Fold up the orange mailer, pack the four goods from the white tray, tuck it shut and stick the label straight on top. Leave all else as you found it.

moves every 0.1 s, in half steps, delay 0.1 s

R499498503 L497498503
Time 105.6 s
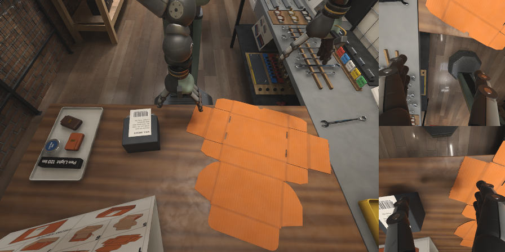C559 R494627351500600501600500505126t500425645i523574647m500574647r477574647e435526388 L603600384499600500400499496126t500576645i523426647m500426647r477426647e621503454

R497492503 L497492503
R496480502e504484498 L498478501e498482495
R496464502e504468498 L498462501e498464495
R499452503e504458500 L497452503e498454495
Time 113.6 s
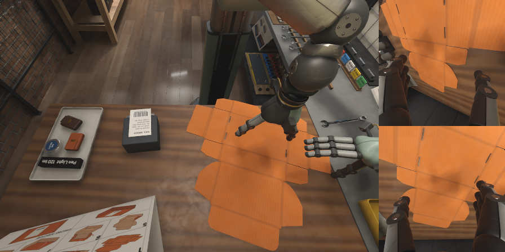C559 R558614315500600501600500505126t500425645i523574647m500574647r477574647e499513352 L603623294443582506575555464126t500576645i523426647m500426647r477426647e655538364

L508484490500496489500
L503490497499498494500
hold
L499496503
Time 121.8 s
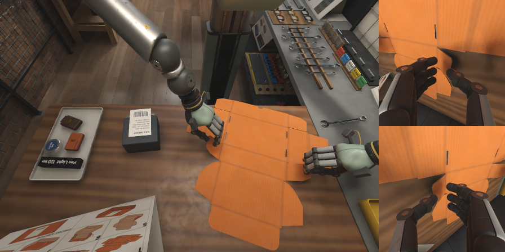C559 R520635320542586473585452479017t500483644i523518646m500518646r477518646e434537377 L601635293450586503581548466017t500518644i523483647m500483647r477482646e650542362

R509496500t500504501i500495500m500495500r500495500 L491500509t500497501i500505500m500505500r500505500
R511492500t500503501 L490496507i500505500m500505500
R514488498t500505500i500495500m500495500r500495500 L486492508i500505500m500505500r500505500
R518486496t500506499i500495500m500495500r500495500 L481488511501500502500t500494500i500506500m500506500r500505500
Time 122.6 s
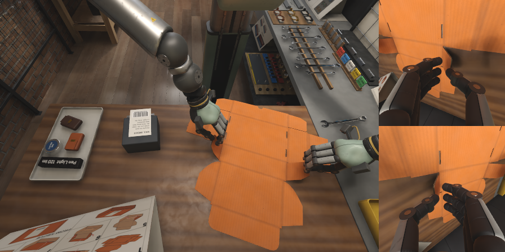C559 R524631319539588473586455478005t500487645i523509647m500509647r477509647e438534373 L597630294453588502583544466006t500516645i523492647m500492647r477491647e651539362

R543502487518502520500t500503501 L454506519502498475500
R550508484525502522500t500502502 L444512521508498468500t500498501
R554518482520504520500t500501502 L443522524507498473500t500499502
R553526485510502513500t500502499i500496498m500493497r500496498 L449532523502498484500t500504502i500501499m500504498
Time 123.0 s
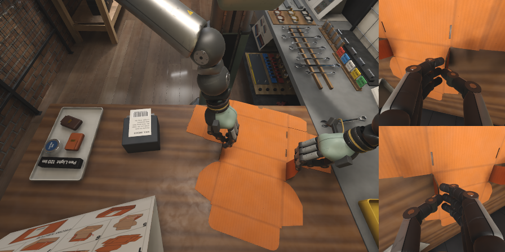C559 R533629316526595484592471473000t500495643i523505647m500508648r477505647e455528361 L588629296470595501590529468000t500505642i523496647m500492648r477495647e641534359

R546536490t500510494i500491496m500485494r500491496 L457540522t500499500i500505498m500509496r500505498
R540544491500500500500t500518488i500486493m500479491r500486493 L467546519502500499500i500506498m500511496
R531550495498500495500t500518488i500486493m500478490r500487494e527530488 L474552516502500505500t500504502i500504499m500510497r500503499
R519554498496500491500t500515491i500489495m500480491r500490496e506534495 L484556514505500511500r500501500
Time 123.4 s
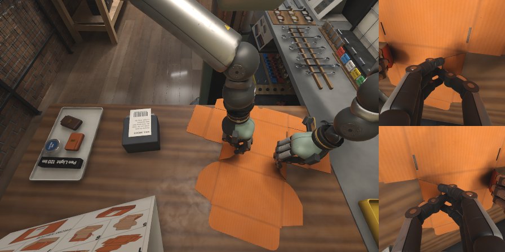C559 R543635312522597487593476471000t500499641i523501645m500510648r477500645e469531354 L577635300476597502592523468000t500501641i523496647m500490649r477498646e633537357

R505554502497500488500t500510494i500493497m500481492r500494497 L493550510506500513500
R496546502497500488500t500511493i500493497r500494497 L495538504503500512500t500499500i500507497
R492528501497500493500i500493497r500493497 L499524503501500508500t500498499m500508496r500502499
R493514503t500513492i500492496m500480491r500493496 Lt500497499i500509496m500509496
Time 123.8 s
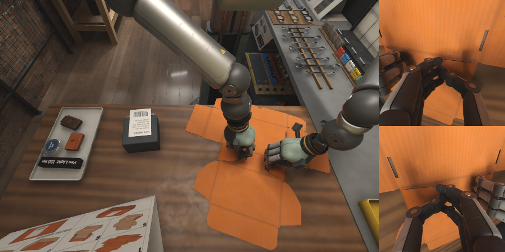C559 R548644312529595485590468472000t500501641i523498644m500510649r477498644e469539354 L574645302468595506590532469000t500505643i523492649m500492649r477498646e633544357

Rm500479491 L502518504r500502499
R495506502t500513491i500491495r500498499 L503512503499500498500t500496499i500510496m500509496
R491484504504500509500t500508494i500493497m500483493r500502501 L507492501496500491500m500510496r500502499
R485460505506500517500t500502498i500497499m500486495r500505503 L513468499494500481500t500495498
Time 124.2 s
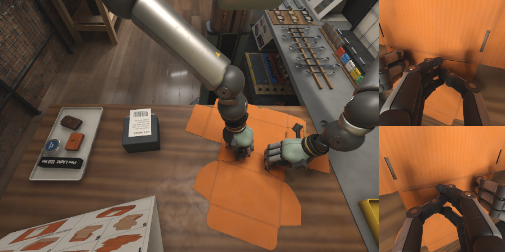C559 R548645311532594484589465472000t500501641i523499645m500510649r477491641e468540354 L573645302466594506589535469000t500504642i523493648m500493648r477500645e633545357

R475442509504500518500t500496500i500498499m500490496r500508504 L524444496494500481500t500494497i500511495m500511495r500502499
R464440518504502514500t500492502i500500499m500494498r500509504 L539438493494500487500t500493497i500512495
R451450522i500499499e472458515 L554448489t500493497m500512495
R443462524500500500500e448470526 L562462483500500500500t500494498m500511495
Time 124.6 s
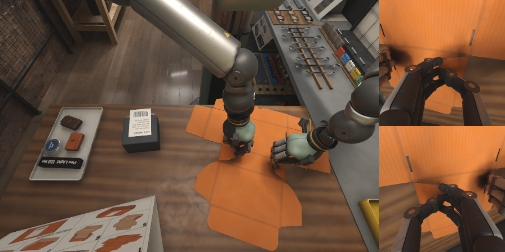C559 R544637312523597487592474471000t500497642i523503647m500509648r477496644e468531354 L576637301475597503592525468000t500504642i523492648m500492648r477502644e634537357

R437474522496498491500 L570476480504500509500t500499500i500508497m500509496r500498501
R439480521494498481500i500499500r500502501 L565484479506500519500t500501501i500501500m500507497r500497502
R449474519494498481500 L553476485506502519500t500499500i500502499m500509496r500498501e520494506
R464466516496498486500r500501500 L536464492504502514500t500498499i500500499m500508496
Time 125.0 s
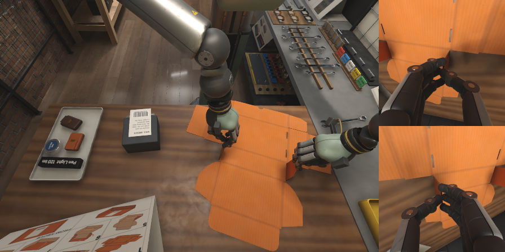C559 R531629317526595485591471471000t500492643i523502646m500507648r477501645e451528363 L589629297471596504591529469000t500504643i523499646m500492649r477502644e641535359

R483474510t500500501 L519472498t500497499
R495492504 L507492501501500502500t500496498i500500499m500509496
R502500499500500500500t500501500 Lt500495498i500501500r500501500
Rt500501500 Lt500494497m500510496r500501499
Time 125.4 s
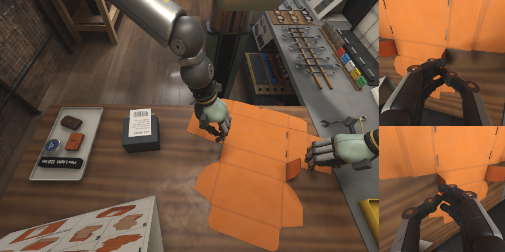C559 R525624319534592483589462473000t500492643i523502646m500507648r477502646e443528369 L595624295463593507588537469000t500504643i523500644m500492648r477500645e643532360

Lt500494497i500502500r500502499
R500498504m500497498 Lt500496498i500501500m500509496r500500499
R499498507 L499496507t500503501i500497501m500506497r500496501
Rt500501500 Lm500505497
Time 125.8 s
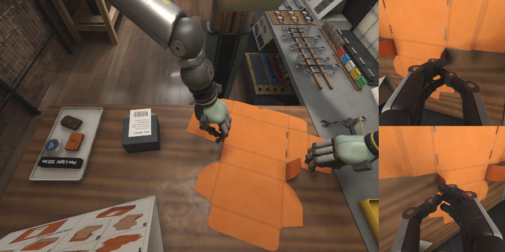C559 R525624319534592483589462473000t500493643i523502646m500507648r477502646e443528369 L595624294463593507588537469000t500503642i523501645m500492649r477502644e643532360

Rm500496499 Lt500503501m500505498r500497502
hold
hold
hold
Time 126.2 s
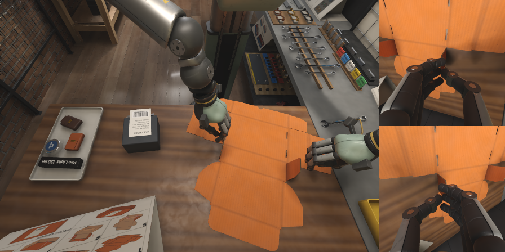C559 R525624319534592483589462473000t500493643i523502646m500507648r477502646e442528369 L595624295463593507588537469000t500506643i523498646m500492648r477498646e644532360

R517502494504502518500t500499500i500502500m500498498r500502500 L482500508493498484500t500502501i500498501m500503499r500499500
R535504486508502536500t500494501i500508501m500504499r500508501 L465504509483498468500t500507501i500492501m500496499r500492500
R542504486508502538500t500488501i500514500m500511499r500514501 L462506508483498466500t500513501i500485501m500490499r500486500
R533506490505504531500t500487501i500515500m500512500r500515501e609478451 L473508508486498473500t500513501i500485500m500489499r500485500
